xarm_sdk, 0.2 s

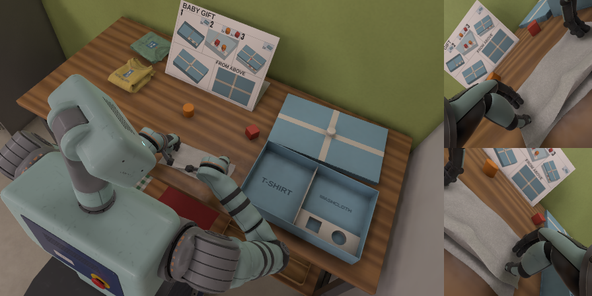R 419 -94 16, 0 0 -100, 100 0 0, 22, tips 13 22 105, 18 57 105, 4 56 105. L 410 93 16, 0 0 -100, -100 0 0, 23, tips 13 -21 105, 18 -56 105, 4 -57 105. Base. Camera -87 -298 994, 51 21 -83, 47 -88 7
right.set_servo_cartesian([418.7, -94.5, 15.9, 180.0, 0.0, 90.1])
right.set_gripper_position(230)
right.move_thumb(12.9, 22.1, 104.6)
right.move_index(17.6, 56.7, 105.0)
right.move_middle(3.6, 56.3, 105.3)
left.set_servo_cartesian([409.9, 93.5, 16.3, -179.9, 0.0, -90.1])
left.set_gripper_position(238)
left.move_thumb(12.6, -21.5, 104.7)
left.move_index(17.5, -56.5, 105.1)
left.move_middle(3.7, -56.9, 105.4)
base.move(0.0, 0.0, 0.0)

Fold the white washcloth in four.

right.set_servo_cartesian([418.7, -95.1, 15.4, 180.0, 0.0, 90.1])
right.set_gripper_position(223)
right.move_thumb(12.9, 22.3, 104.6)
right.move_index(17.6, 56.0, 105.5)
right.move_middle(3.6, 56.2, 105.3)
left.set_servo_cartesian([410.8, 93.4, 14.9, -179.9, 0.0, -90.1])
left.set_gripper_position(237)
left.move_thumb(12.8, -21.5, 104.7)
left.move_index(17.5, -57.0, 105.4)
left.move_middle(3.6, -56.8, 105.4)
base.move(0.0, -0.1, 0.0)
